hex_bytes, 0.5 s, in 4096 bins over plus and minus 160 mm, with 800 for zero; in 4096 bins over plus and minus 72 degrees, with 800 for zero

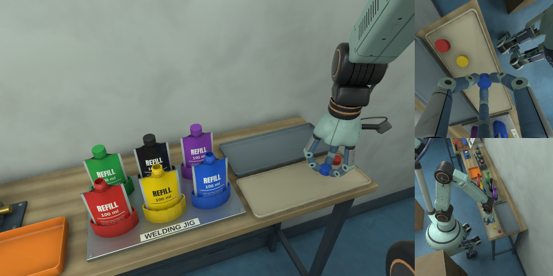R 263 450 465, 0 100 0, -58 0 -82, 21, tips 0 -17 146, 17 9 146, -17 10 146. Camera 523, -3 61 79, 100 4 0

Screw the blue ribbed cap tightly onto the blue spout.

3FEB9757B7FC80753CF4F80083F7DD7B07D17BF8497CA7B9
